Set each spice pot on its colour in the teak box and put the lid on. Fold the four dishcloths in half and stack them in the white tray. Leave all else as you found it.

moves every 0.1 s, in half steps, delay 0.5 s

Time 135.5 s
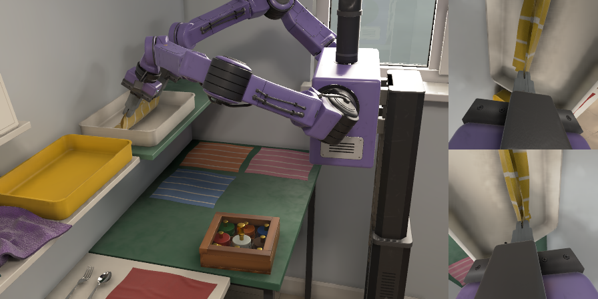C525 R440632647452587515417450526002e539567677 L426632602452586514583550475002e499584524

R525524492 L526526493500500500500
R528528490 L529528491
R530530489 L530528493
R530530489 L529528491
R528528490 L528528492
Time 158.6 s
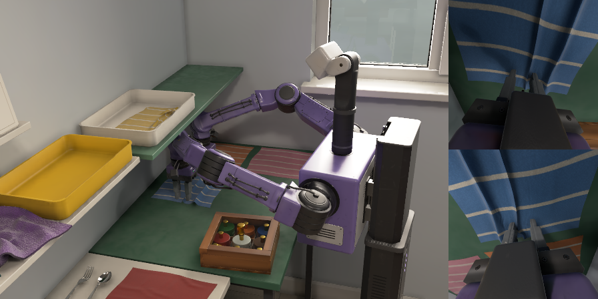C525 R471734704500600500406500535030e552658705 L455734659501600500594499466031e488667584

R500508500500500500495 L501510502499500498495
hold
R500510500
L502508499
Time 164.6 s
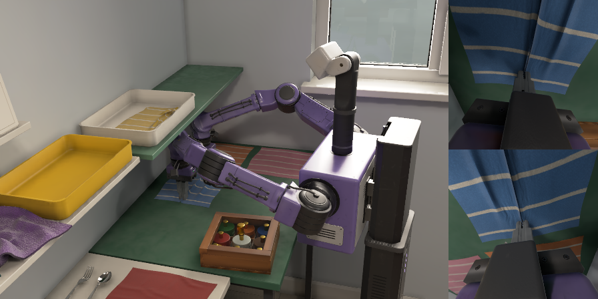C525 R471734704500600500406500535002e552658705 L455734659501600499594499466003e488667584

hold
R500508503
hold
R500510503 L501508502
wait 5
R498504501 L501504502
R500500500 L501500502
L501498502
R500500500 L501498502500500500495
hold
L500500500
hold
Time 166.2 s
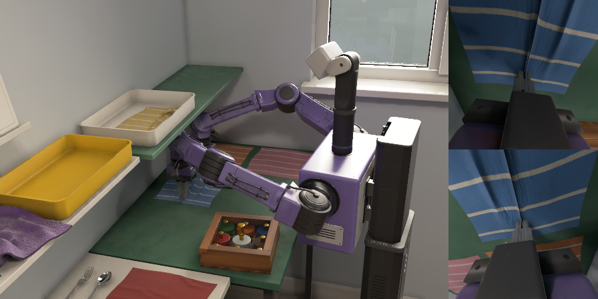C525 R471734704500600500406500535002e552658705 L455734659501600499594499466003e488667584

hold
hold
hold
R500496500501500502500 L502496499501500502500
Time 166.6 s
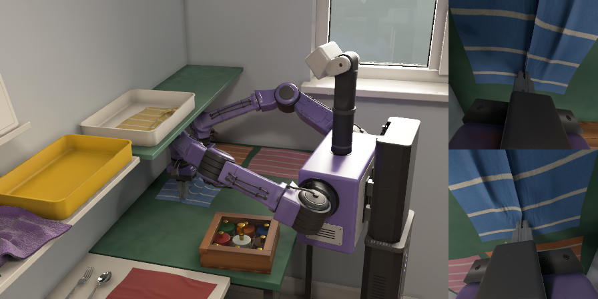C525 R471734704501600500406501535002e552657704 L455734660501600499594499466002e488666584

R502492499501500504500 L503492500503500503500
R503486497504500507500 L504484499504500507500
R506480498503498510500 L507480499503500510500
R511476494503498513500 L512474498506500513500
R515470493506498516500 L516470497507500518500
R522466489507500521500 L523464494508500519500
R529462489508500522500 L531462490508500522500
R540460485509500524500 L540460485509500524500
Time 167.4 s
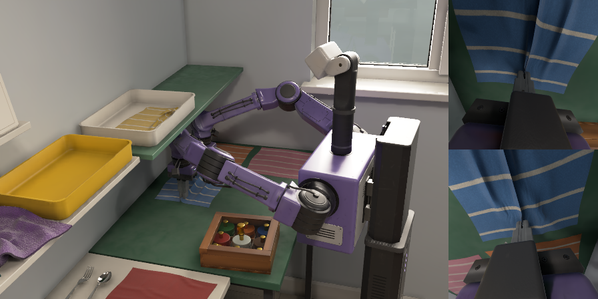C525 R471733704499600501406498535002e553656705 L455733660499600500594501466002e488665583

R546460483510498525500 L547460485510500525500e518438456
R552460481509500526500 L552458481509500526500e523438455
R555458478509500526500 L553456479509502526500
R556456474506502523500e583458504 L553456477509502524500
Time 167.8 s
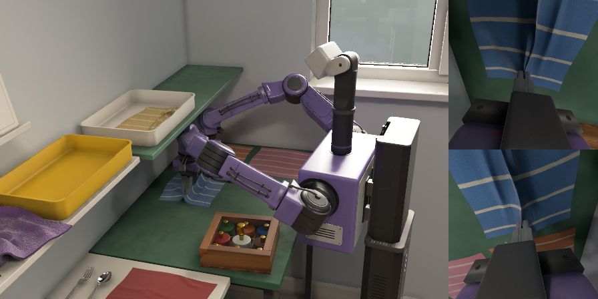C525 R474728703488599505407487534002e559650707 L458728659488599505593512466002e489658579

R557454471507502521500e580462499 L552454475508504522500
R557454471506504516500e575464493 L548454473507504518500
R555452470506506513500e568464485 L545452473506506513500
R554452468505508509500e562468480 L544452471502508509500
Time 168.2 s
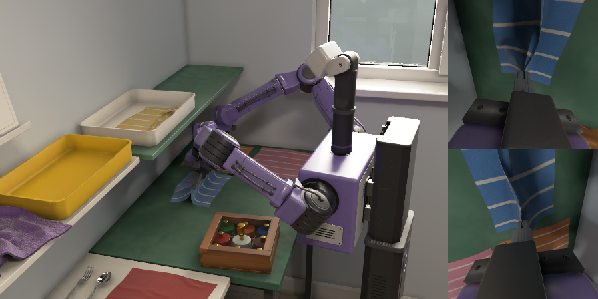C525 R481721700473596510410471533002e572640709 L466721656474596510590528467002e492647571

R552452465504510505500e555480488 L541452471501510504500
R550454464501510502500e547492497 L535452471500510503500
R547456463499510498500e539500507 L531454472499510498500
R541460468497510497500e530506511 L525460474497508497500
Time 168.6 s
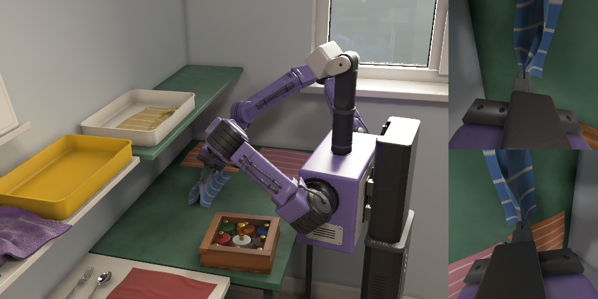C525 R491713695462591514415459533002e586633709 L474713652462591515585541467002e497638565

R535466473499508496500e520508515 L523466478497508497500
R525474480499506496500e513510513 L517474483499506498500
R518480485500504497500e508508509 L513480487499506498500
R511488491499504498500e504504505
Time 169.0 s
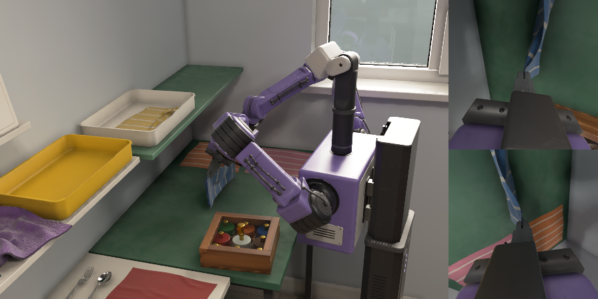C525 R500705689459590518418455536002e596629707 L481705647460590518582544463002e501633557

Re503502503
L500498500500500500500
R500500500500500500500 L500500500
hold
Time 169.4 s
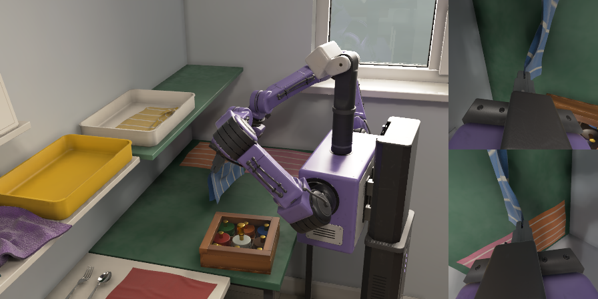C525 R506699685462590519419457540002e600630709 L485699643462591519581543459002e502631551

hold
hold
hold
hold
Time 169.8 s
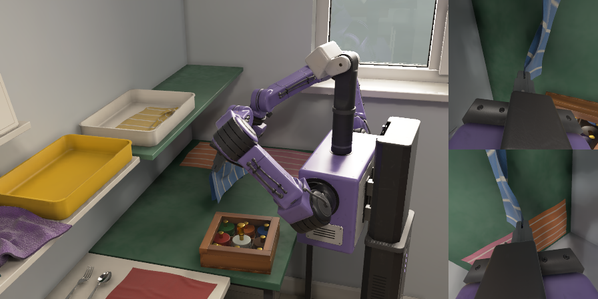C525 R507698684462591519419458542002e601631710 L485698643463591519580542458002e503631550

hold
hold
hold
hold
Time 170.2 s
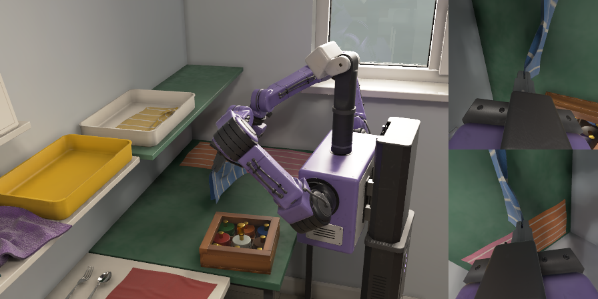C525 R507698684462591519419458541002e601631710 L485698643463591520581542458002e503631550

hold
hold
hold
hold
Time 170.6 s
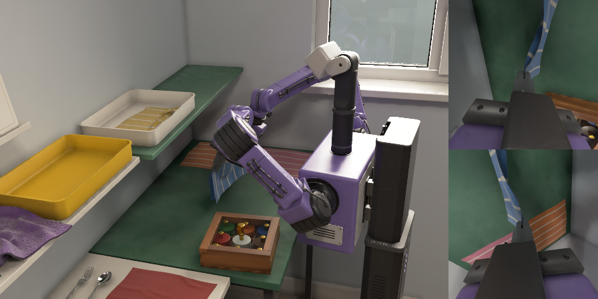C525 R507698684462591519419458541002e601631710 L485698643463591519581542458002e503631550

hold
hold
L500498500
R500494500e500494500 L500492500e500492500
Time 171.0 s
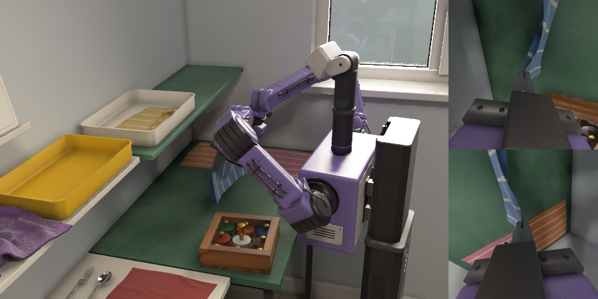C525 R507698684462591519419458541002e601631710 L485698643463591519581542458002e503631550

R500484500e500484500 L500482500e500482500
R500472500e500472500 L500472500e500472500
R500462500e500460500 L500462500e500460500
R500452500e500452500 L500452500e500452500
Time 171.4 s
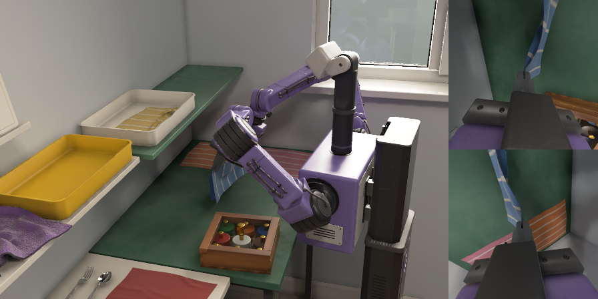C525 R507698684462591519419458541002e601631710 L485698643463591519581542458002e503631550

R500442500e502446499 L500442500e502446499
R502436499e503446497 L500436500e503444497
R502438499e502446499 L502440499e503446497
R502442499e502446499 L502442499e502446499
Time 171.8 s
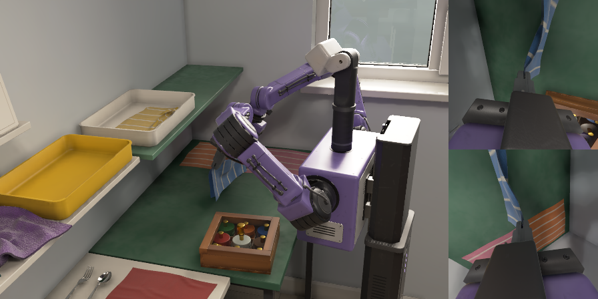C525 R507695684462591519419458541002e601629710 L485695643463591520581542458002e503629550

R500444500e500446500 L500446500e499446498
R500446500e500446500 L500446500e500446500
R500446500e500446500 L500446500e500446500
R500448500e500446500 L500448500e500446500
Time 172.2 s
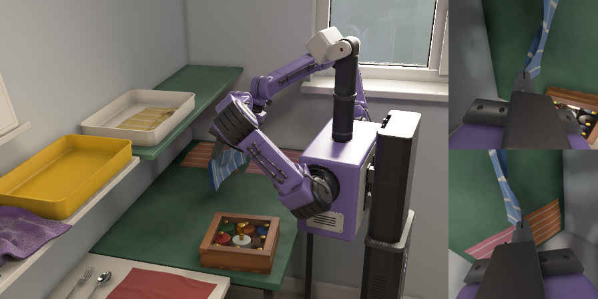C525 R507686684462591519419458541002e601620710 L485685643463591520580542458002e503620550

R500446500e500446500 L500446500e500446500
R500448500e500446500 L500448500e500446500
R500446500e500446500 L500446500e500446500
R500448500e500446500 L500448500e500446500
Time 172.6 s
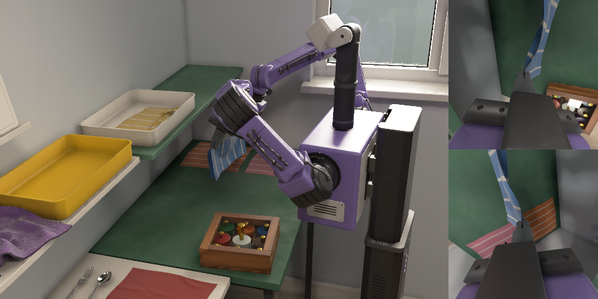C525 R507676684462591519419458541002e601611710 L485676643463591520581542458002e503611550

R500444500e500446500 L500446500e500446500
R500446500e500446500 L500448500e500446500
R500446500e500446500 L500446500e499446498
R500446500e500446500 L500444500e499446498
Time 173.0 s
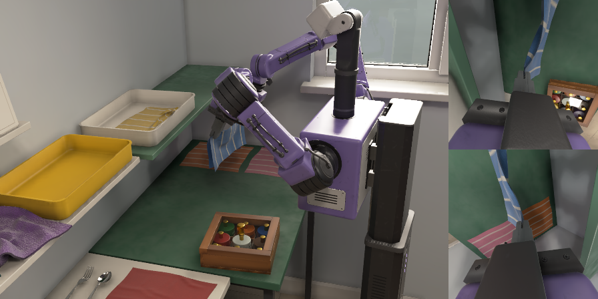C525 R507667684462591519419458541002e601602709 L485667643463591520581542458002e503602550

R500446500e500446500 L502444499e499446498
R500444500e500446500 L502444499e502446499
R500446500e500446500 L500446500e502446499
R500448500e500448500 L500448500e500446500
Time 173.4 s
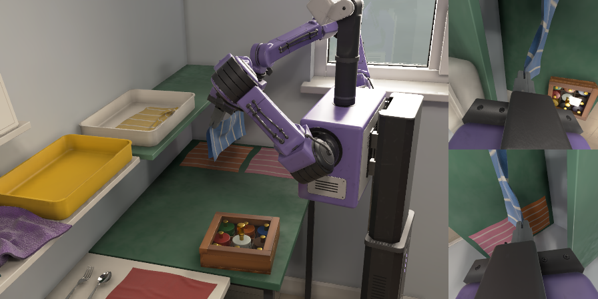C525 R507658684462591519419458541002e601593709 L485658643463591520581542458002e503593550

R500448500e500448500 L500448500e500448500
R500450500e500448500 L500450500e500448500
R500448500e500448500 L500448500e500448500
R500448500e500448500 L500448500e500448500
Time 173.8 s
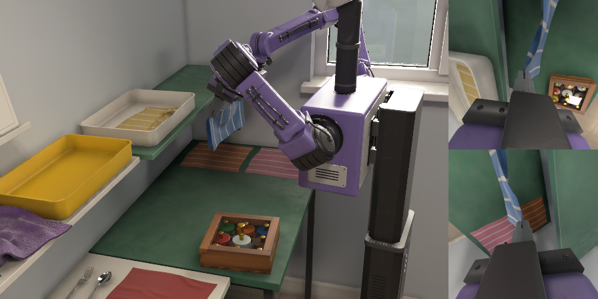C525 R507649684462591519419458541002e601584710 L485648643463591520581542458002e503584550

R502448499e500448500 L500448500e500448500
R502454499e498448501 L500454500e497450500
R500462500e497450503 L500462500e496452501
R500474500e497464503 L500474500e496464501
